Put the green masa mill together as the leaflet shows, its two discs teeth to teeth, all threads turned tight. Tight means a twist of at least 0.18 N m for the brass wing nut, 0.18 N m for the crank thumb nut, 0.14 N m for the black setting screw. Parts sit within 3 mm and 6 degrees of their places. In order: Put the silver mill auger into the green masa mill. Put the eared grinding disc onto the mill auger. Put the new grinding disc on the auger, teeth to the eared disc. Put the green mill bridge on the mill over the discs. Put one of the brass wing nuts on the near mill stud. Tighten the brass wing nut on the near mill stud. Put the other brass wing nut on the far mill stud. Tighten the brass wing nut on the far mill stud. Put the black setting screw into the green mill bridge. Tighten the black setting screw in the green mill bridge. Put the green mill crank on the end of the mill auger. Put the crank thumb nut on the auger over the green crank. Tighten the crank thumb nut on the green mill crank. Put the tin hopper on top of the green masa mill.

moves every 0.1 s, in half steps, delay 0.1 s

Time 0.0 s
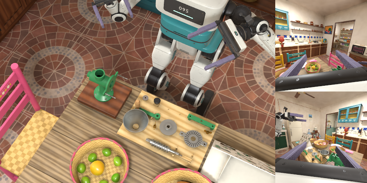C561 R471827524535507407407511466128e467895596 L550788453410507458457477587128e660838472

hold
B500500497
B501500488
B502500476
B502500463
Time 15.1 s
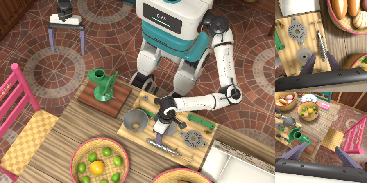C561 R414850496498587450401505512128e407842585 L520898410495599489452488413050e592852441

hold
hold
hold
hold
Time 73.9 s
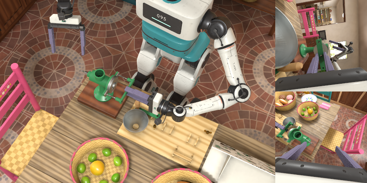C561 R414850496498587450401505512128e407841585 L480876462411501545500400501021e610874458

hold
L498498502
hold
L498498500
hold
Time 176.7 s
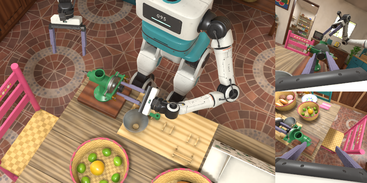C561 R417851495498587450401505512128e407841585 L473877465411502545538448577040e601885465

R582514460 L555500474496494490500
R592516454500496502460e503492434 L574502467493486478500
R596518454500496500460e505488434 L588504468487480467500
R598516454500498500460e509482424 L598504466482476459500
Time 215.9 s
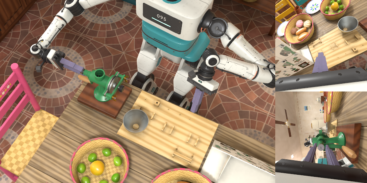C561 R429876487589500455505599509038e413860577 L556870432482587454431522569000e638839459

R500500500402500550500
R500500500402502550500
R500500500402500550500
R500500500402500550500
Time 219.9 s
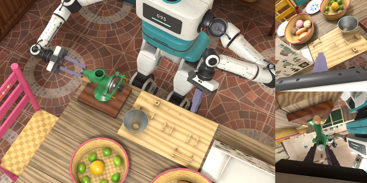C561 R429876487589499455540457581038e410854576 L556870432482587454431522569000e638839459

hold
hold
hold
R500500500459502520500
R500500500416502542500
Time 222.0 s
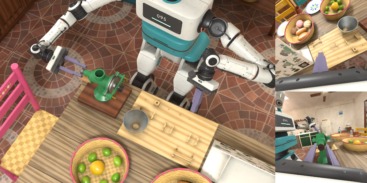C561 R429876487589499455456520412038e416867575 L556870432482587454431522569000e638839459

R500500500402500550500
R500500500402500550500
R500500500404500550500
R500500500402500550462
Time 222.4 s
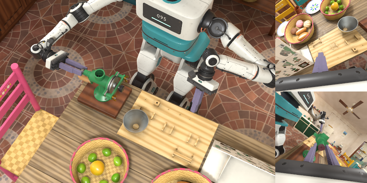C561 R430876487589499455463441428038e418870574 L556870432482587454431522569000e638839459

R500500500402500550500
R500500498416500542500
R502500500486500509500
R502500500557500471500
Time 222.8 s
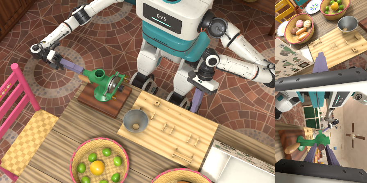C561 R429876487590499456489403479029e420873571 L556870432482587454431522569000e638839459

R500500500592500452500
R500500500600498450500
R500500500598498450500
R500500500598500450500
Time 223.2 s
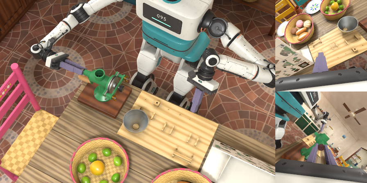C561 R430876487590499455462446425027e419871573 L556870432482587454431522569000e638839459

R500500500598500450500
R500500500598500450500e486478509
R500500500598498450500
R500500500598498450500
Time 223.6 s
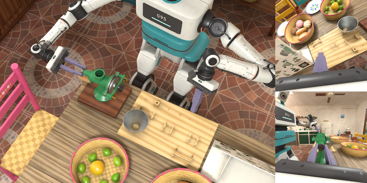C561 R430876487589499455456526414027e416868575 L556870432482587454431522569000e638839459

R500500500598498450500
R500500500598498450500
R500500500598500450500
R500500500598500450500
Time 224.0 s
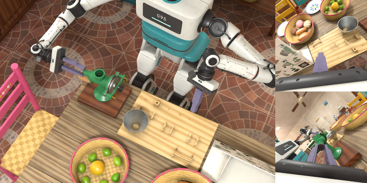C561 R430876487589499455480589459027e414864576 L556870432482587454431522569000e638839459

R500500500598500450500
R500502500598498450500
R500502500598498448500
R500502500600500448500
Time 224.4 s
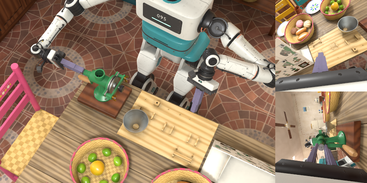C561 R430876487589500455516593532027e413861577 L556870432482587454431522569000e638839459

R500502500600500450500
R500502500598498450500
R500502500598498450500
R500502500598498450511
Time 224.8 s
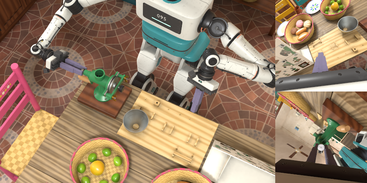C561 R430876487589499455543536583027e411857577 L556870432482587454431522569000e638839459

R500502500598498450500e492478496
R500502500592498454500
R500502500557498473500
R500500500520498491500
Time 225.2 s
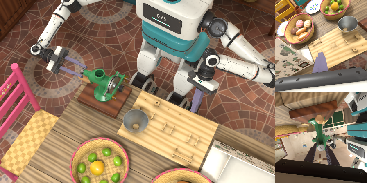C561 R430877487589500455541460582038e410854576 L556870432482587454431522569000e638839459

hold
hold
hold
hold
R500498500457500520500
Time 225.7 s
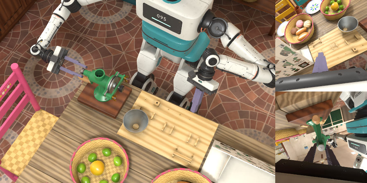C561 R430877487589500455540457581038e410853576 L556870432482587454431522569000e638839459

R500498500416500542500
R500500500404500550500
R500500500402500550500
R500502500402500550500
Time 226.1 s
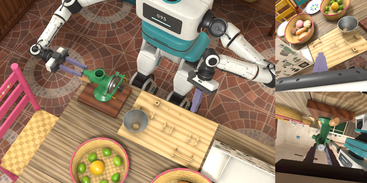C561 R430876487590500456543521588038e411855576 L556870432482587454431522569000e638839459

R500502500402500550500
R500500500402500550500
R500500500402500550500
R502500500402500550500
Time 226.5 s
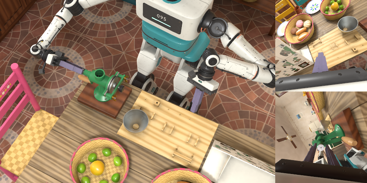C561 R430876487590500456522587545038e412859576 L556870432482587454431522569000e638839459

R502498500402500548500
R500500500402500548500
R498500500402500550500e506510498
R500500500402500550500
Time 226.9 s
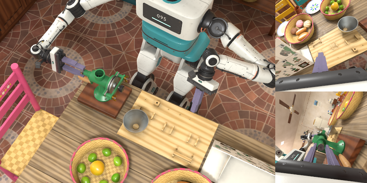C561 R430876487590500456487595472038e414863576 L556870432482587454431522569000e638839459

R502500500402500550500
R500502500402500550500
R500500500402500550500
R500500500402500550500
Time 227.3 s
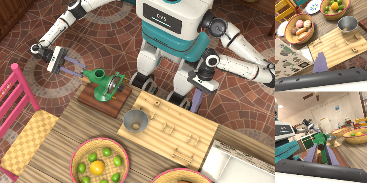C561 R430876487589500455459541418038e415866575 L556870432482587454431522569000e638839459

R500500500402500550462
R500500500402498550500
R500500500414498544500
R500500500484500509500
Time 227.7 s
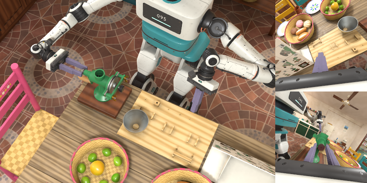C561 R430876487590500456459460418037e418870574 L556870432482587454431522569000e638839459

R502500500555500470500
R502500500588500454500
R502500500596500452500e486478507
R500500500596500452500
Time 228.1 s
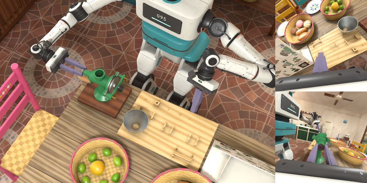C561 R430876487589500455455503411027e417869574 L556870432482587454431522569000e638839459

R500500500594498454500
R500500500594498454500
R500500500596500452500
R500500500596500452500
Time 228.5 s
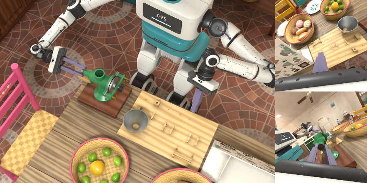C561 R430876487590500456470574440027e415865575 L556870432482587454431522569000e638839459

R500500500594500452500
R500500500594500452500
R500500500596500452500
R500502500596500452500
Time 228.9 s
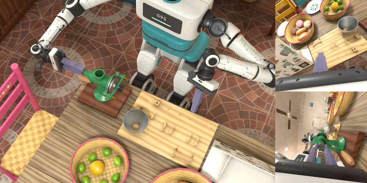C561 R430876487589499455504600506027e413862576 L556870432482587454431522569000e638839459

R500502500594498452500
R500502500594498452500
R500502500596498452500
R500502500596500454500
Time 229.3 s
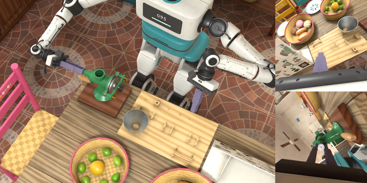C561 R430876487589499455535564569027e412859576 L556870432482587454431522569000e638839459

R500502500588500458500
R500502500555498472500
R500504500520498491500
hold
